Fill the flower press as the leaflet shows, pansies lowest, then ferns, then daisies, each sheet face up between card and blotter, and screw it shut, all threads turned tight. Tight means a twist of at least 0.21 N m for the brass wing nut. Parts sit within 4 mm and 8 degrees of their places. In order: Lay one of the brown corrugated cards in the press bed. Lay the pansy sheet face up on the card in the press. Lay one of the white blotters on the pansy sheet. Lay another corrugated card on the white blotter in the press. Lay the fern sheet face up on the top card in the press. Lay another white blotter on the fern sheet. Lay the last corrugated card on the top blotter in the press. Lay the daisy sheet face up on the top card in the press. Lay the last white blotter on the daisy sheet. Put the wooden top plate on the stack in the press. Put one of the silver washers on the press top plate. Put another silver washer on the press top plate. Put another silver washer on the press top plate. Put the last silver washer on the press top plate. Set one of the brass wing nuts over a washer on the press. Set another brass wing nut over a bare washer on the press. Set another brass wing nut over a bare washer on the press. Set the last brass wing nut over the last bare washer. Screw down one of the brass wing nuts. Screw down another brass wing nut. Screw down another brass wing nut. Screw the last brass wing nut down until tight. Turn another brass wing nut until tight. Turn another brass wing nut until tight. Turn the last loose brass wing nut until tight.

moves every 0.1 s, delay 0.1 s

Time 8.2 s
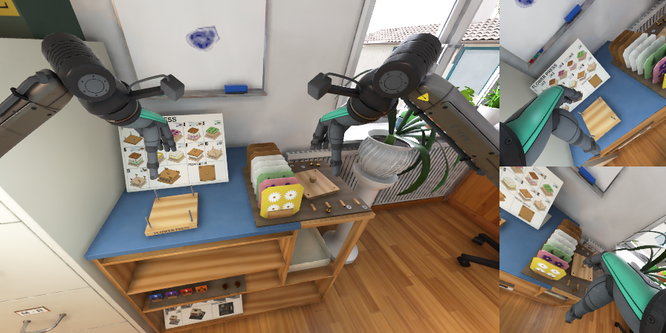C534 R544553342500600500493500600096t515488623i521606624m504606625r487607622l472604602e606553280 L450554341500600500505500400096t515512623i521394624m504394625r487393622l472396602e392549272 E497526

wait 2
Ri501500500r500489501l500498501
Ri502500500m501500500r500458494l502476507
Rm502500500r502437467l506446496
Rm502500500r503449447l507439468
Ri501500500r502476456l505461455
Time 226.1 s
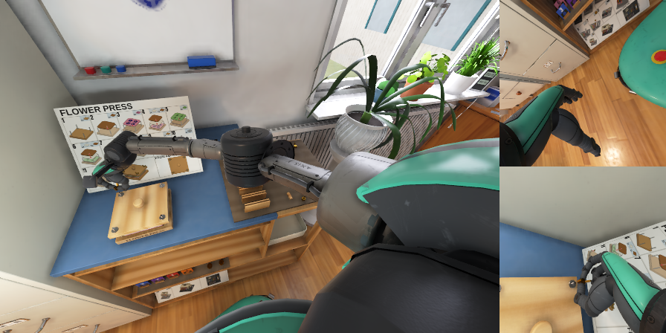C546 R396620341497600503402496521002t519534606i521557608m506545563r490543556l478542551e501557314 L418728186502592461552466422096t515512623i521394624m504394625r487393622l472396602e427593166 E467543

R500500499502500502500
R500500500502500502500
R500500500502500502500
R500500499
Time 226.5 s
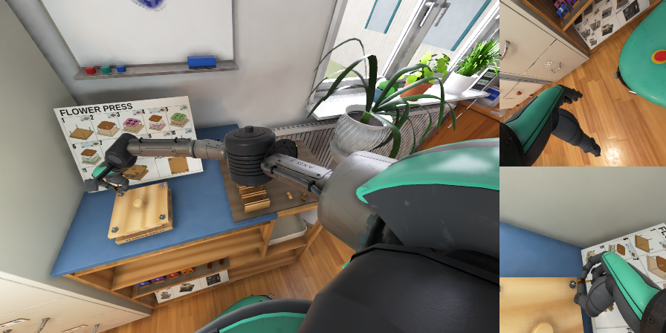C546 R396620341495600506402493521002t519534606i521557608m506545563r490543556l478542551e503558315 L418728186502592461552466422096t515512623i521394624m504394625r487393622l472396602e426593166 E467543

R500500499502500501500
R500500499502500502500
R500500500502500502500
R500501499502500502500
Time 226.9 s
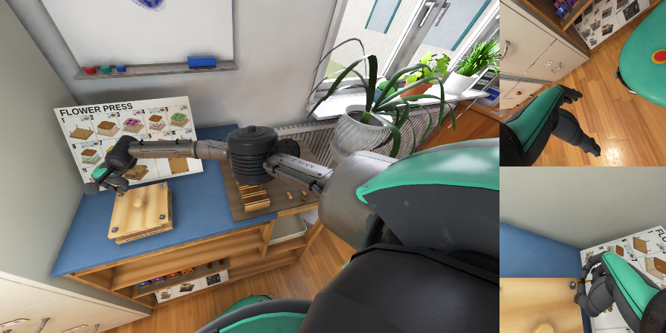C546 R396621340492599509403491521002t519534606i521557608m506545563r490543556l478542551e504558316 L418728186502592462552466422096t515512623i521394624m504394625r487393622l472396602e427593166 E467543

hold
R500500499501500501500
R500500499502500502500
R500500499502500502500
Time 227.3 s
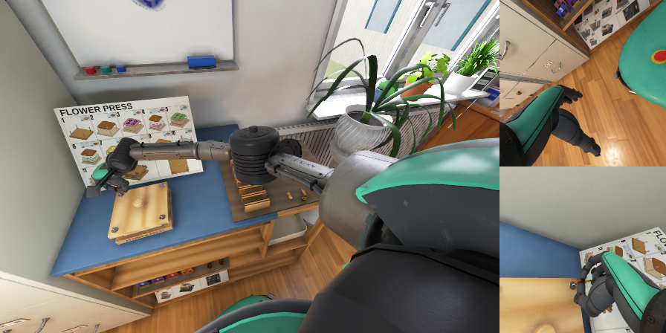C546 R395621340490599511403488520002t519534606i521557608m506545563r490543556l478542551e505559317 L418728186502592461552466422096t515512623i521394624m504394625r487393622l472396602e427593166 E467543

R501500500502500502500
R500500500502500501500
R500501500502500501500
R500500499502500502500
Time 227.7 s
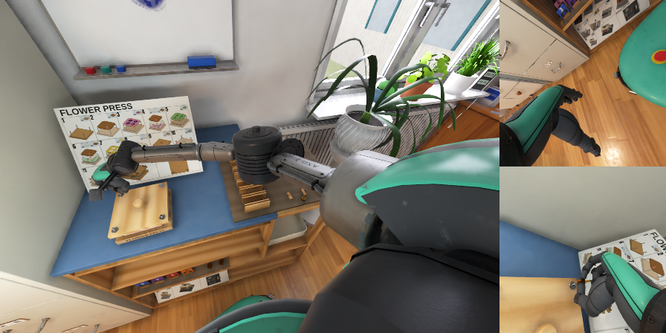C546 R395621340488598514403486520002t519534606i521557608m506545563r490543556l478542551e507559317 L418728186502592461552466422096t515512623i521394624m504394625r487393622l472396602e426593166 E467543

R500501499t502508496i500490493
R500503499
R500505500
R500505500
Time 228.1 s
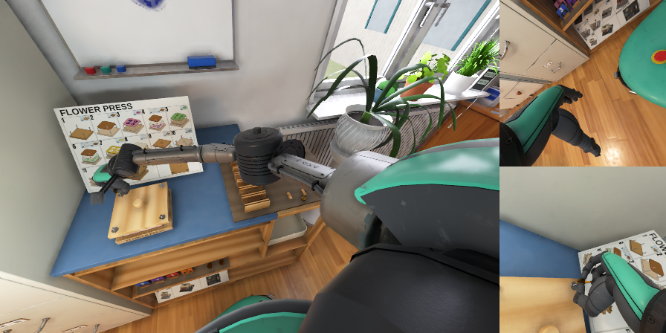C546 R395622340487598515403484520002t520534606i520557608m506545563r490543556l478542551e507560318 L418728186502592461552466422096t515512623i521394624m504394625r487393622l472396602e426593166 E467543

R500505500
R500505500
R500506500
R500506500
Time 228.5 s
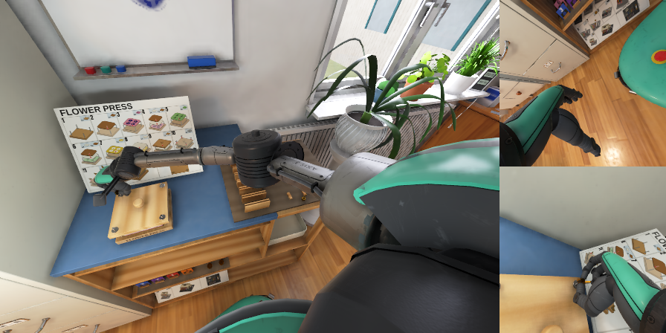C546 R395624340486598515403484520002t520534606i520556608m506545563r490543556l478542551e507561317 L418728186502592461552466422096t515512623i521394624m504394625r487393622l472396602e427593166 E467543

R501507500
R501508500
R500499501
hold
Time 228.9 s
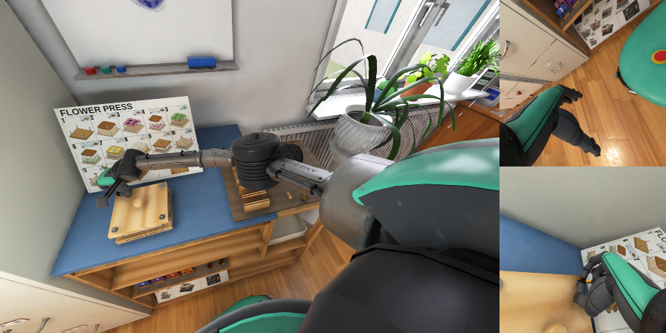C546 R395626340486598515403484520002t520534605i520556607m506545563r490543556l478542551e506562316 L418728186502592462552466422096t515512623i521394624m504394625r487393622l472396602e426593166 E467543

R499495500
hold
Rt499509496i500491495
hold
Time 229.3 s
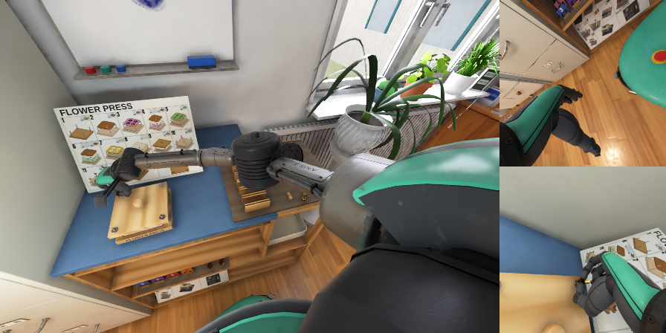C546 R395625340486598515403484520002t521534606i520556607m506545563r490543556l478542551e507561316 L418728186502592461552466422096t515512623i521394624m504394625r487393622l472396602e426593166 E467543

hold
hold
R501500501
hold
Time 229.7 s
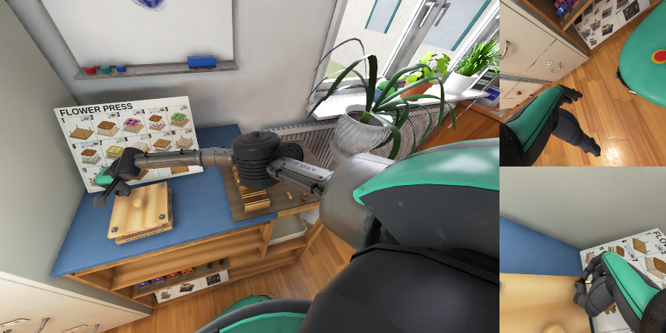C546 R395625340486598515403484520002t520534606i519556607m506545563r490543556l478542551e507561316 L418728186502592461552466422096t515512623i521394624m504394625r487393622l472396602e427593166 E467543

R500501501
R499501500
hold
R500501499
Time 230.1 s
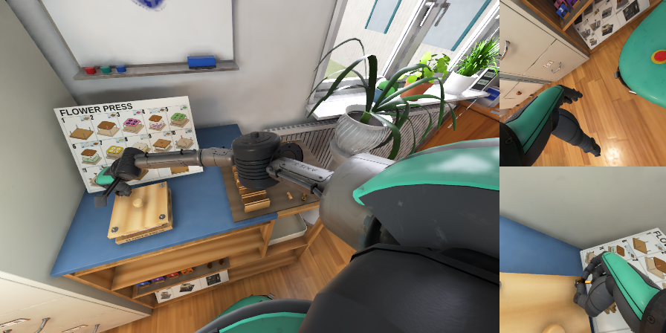C546 R395625340486598515403484520002t520534606i519556607m506545563r490543556l478542551e506561316 L418728186502592462552466422096t515512623i521394624m504394625r487393622l472396602e426593166 E467543

hold
hold
R501500500
hold
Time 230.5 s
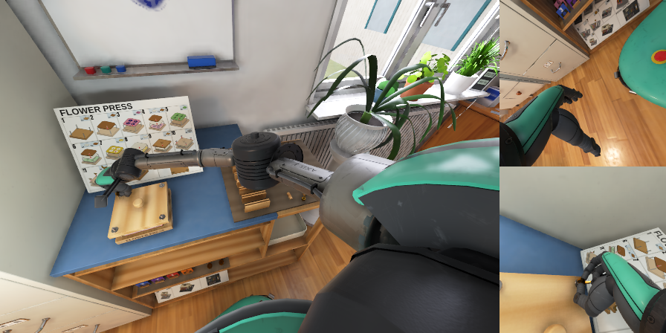C546 R395625340486598515403484520002t520534606i519556608m506545563r490543556l478542551e507562316 L418728186502592461552466422096t515512623i521394624m504394625r487393622l472396602e427593166 E467543

R500500501
hold
hold
R500500500t499509496
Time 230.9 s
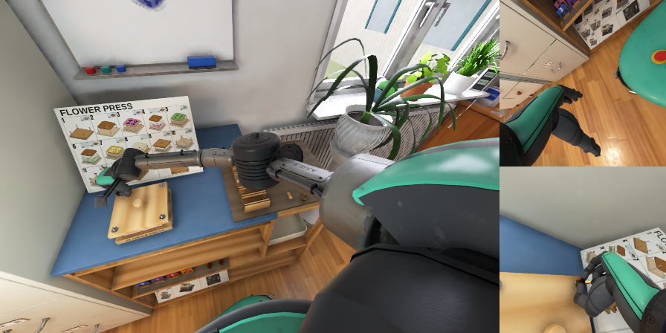C546 R395625340487598515403484520002t520534606i519556608m506545563r490543556l478542551e507562316 L418728186502592462552466422096t515512623i521394624m504394625r487393622l472396602e427593166 E467543

hold
hold
Rt499507497i501493496
Rt500503499i501497499
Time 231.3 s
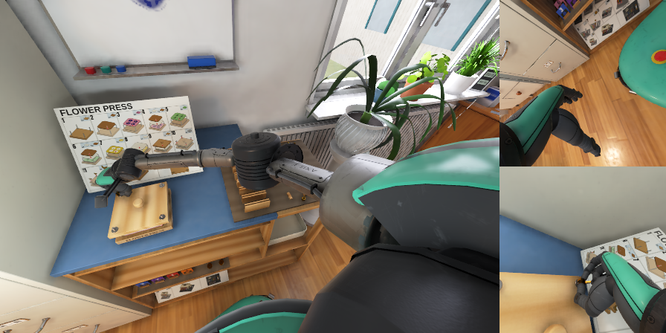C546 R395625340486598515403484520002t519534606i519556608m506545563r490543556l478542551e507562316 L418728186502592462552466422096t515512623i521394624m504394625r487393622l472396602e427593166 E467543

R500499501t501500500i500501500
Rt501499500
Rt500498500i499502499
Rt500497501
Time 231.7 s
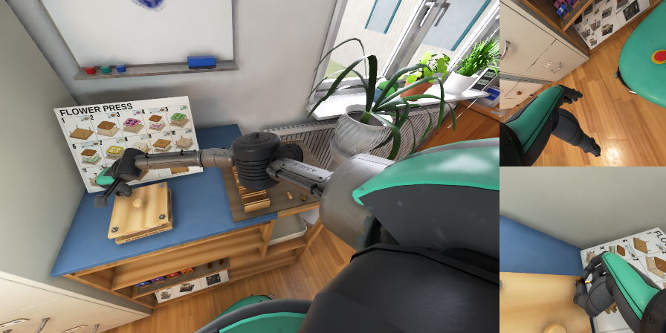C546 R395625340486598515403484520004t520533607i518558608m506545563r490543556l478542551e507562316 L418728186502592462552466422096t515512623i521394624m504394625r487393622l472396602e426593166 E467543

Rt499495499i499506499m500500501r500500501l500500501
Rt498492499i499509500m500499505r500499502l501498503
Rt498495499m500498507r500498506l501497504
Rt499499500m500499508r500499504l500499504
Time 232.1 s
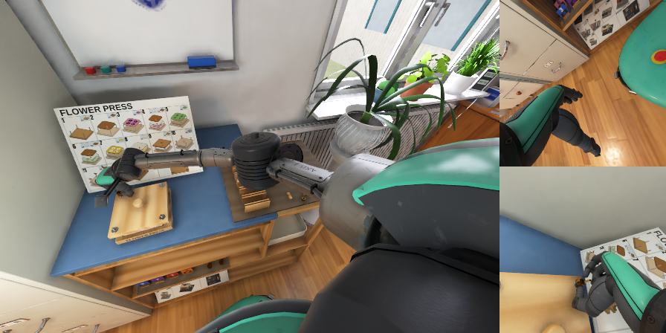C546 R395625340486598515403484520014t518526606i518565607m506544566r490542558l478541553e507562316 L418728186502592461552466422096t515512623i521394624m504394625r487393622l472396602e427593166 E467543

R500499499m500500506l500500503
R500494500r500500502l500500503
R501487500m500500502
R505476501r500500502
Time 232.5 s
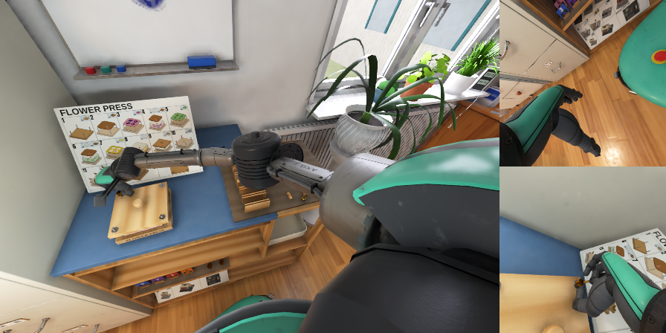C546 R395624340486598515403483520015t518526606i517568607m506544573r490541562l478540557e507561316 L418728186502592461552466422096t515512623i521394624m504394625r487393622l472396602e427593166 E467543

R512469501500501500500r500500502l501500502
R529475502499502499500r500500502
R546489503498503499500r500500502
R557501504498503499500e555499522
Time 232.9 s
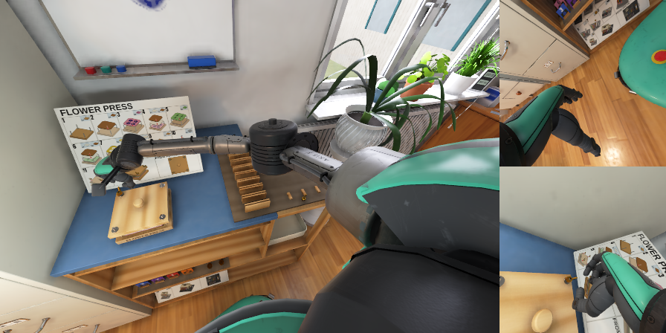C546 R403614341487598515404484522015t518526606i517568607m506543574r490541565l479539559e514558323 L418728186502592462552466422096t515512623i521394624m504394625r487393622l472396602e427593166 E467543

R559505504498503498500r500499501
R559506503498503498500
R559507503497503498500
R559506503497503498500
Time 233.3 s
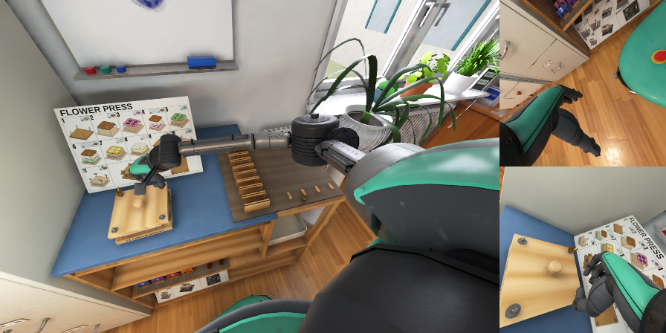C546 R427616342489598514405485526015t518526606i517568607m506543574r490540566l479539560e537558330 L418728186502592461552466422096t515512623i521394624m504394625r487393622l472396602e427593166 E467543

R559506503498503498500
R559506503498503498500e552491497
R559507503497503498500
R559506504497503498500
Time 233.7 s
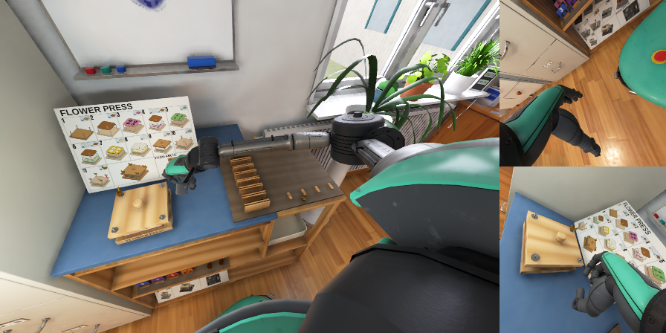C546 R450618343491599511406488531015t518526606i517568607m506543574r490540566l479539560e559557330 L418728186502592462552466422096t515512623i521394624m504394625r487393622l472396602e427593166 E467543

R559506503498503498500
R559506503498503498500
R559507503498503498500
R560507504497503498500
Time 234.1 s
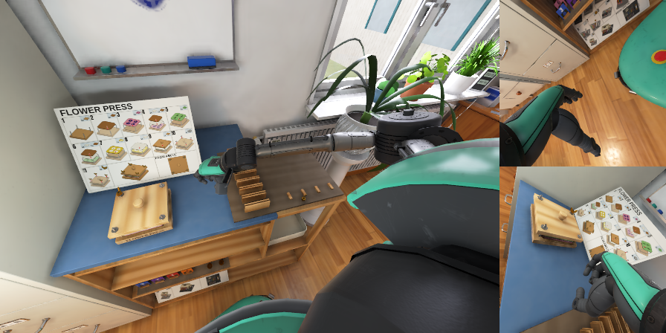C546 R474620344493599509407490536015t518526606i517568607m506543574r490540566l479539560e579552324 L418728186502592462552466422096t515512623i521394624m504394625r487393622l472396602e427593166 E467543

R559506504497503498500
R559505503498503498500
R559506503498503498500
R559506503498503499500
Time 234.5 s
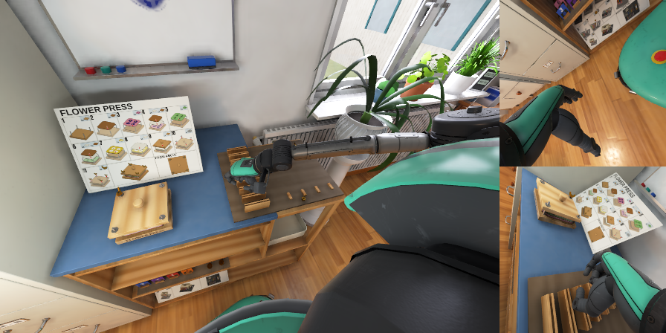C546 R498622346496600507409493540015t518526606i517568607m506543574r490540566l479539560e596544314 L418728186502592462552466422096t515512623i521394624m504394625r487393622l472396602e427593166 E467543

R558506503498503499500
R558505503498503498500
R558505503497503498500
R558505504497503499500e516482473
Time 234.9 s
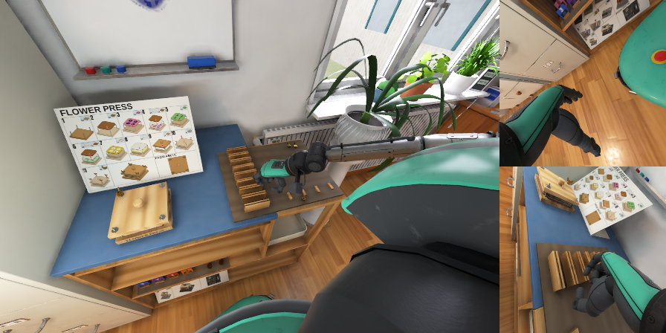C546 R522625347497600504410496544015t518526606i517568607m506543574r490540566l479539560e607535301 L418728186502592462552466422096t515512623i521394624m504394625r487393622l472396602e427593166 E467543

R558505503498503499500e514487472
R558506503498503499500
R556510502498502498500
R542518502498502499500
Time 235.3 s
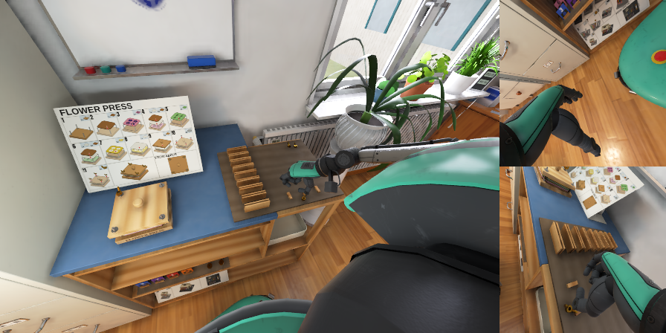C546 R546627348499600501413498548015t518526606i517568607m506543574r490540566l479539560e613529290 L418728186502592462552466422096t515512623i521394624m504394625r487393622l472396602e426593166 E467543

R525525502499501499500
R510521501
hold
hold
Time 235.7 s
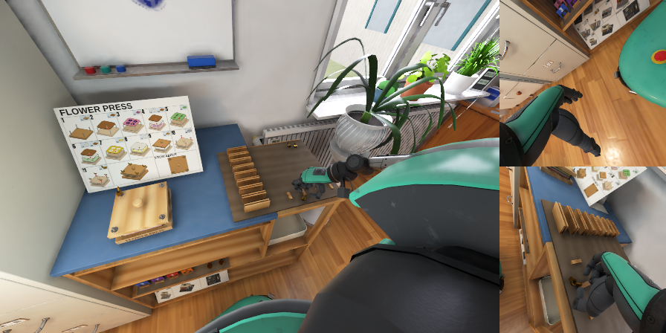C546 R555635349500600500413500550015t518526606i517568607m506543574r490540566l479539560e614531288 L418728186502592461552466422096t515512623i521394624m504394625r487393622l472396602e426593166 E467543

hold
hold
hold
hold
R500500500500501500500
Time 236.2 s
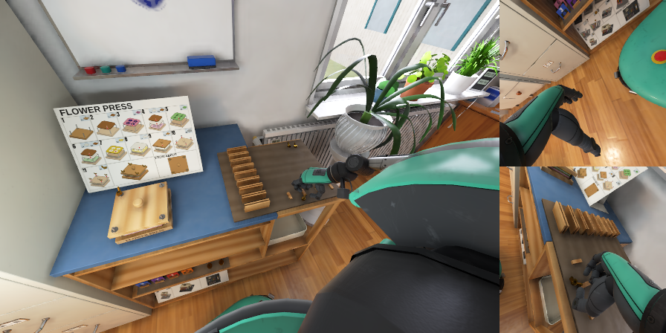C546 R555635349500600500413500550015t518526606i517568607m506543574r490540566l479539560e614531289 L418728186502592461552466422096t515512623i521394624m504394625r487393622l472396602e426593166 E467543

R499502499500502500500
R499503498500503500500
R498503498500503500500
R499503498500503500500
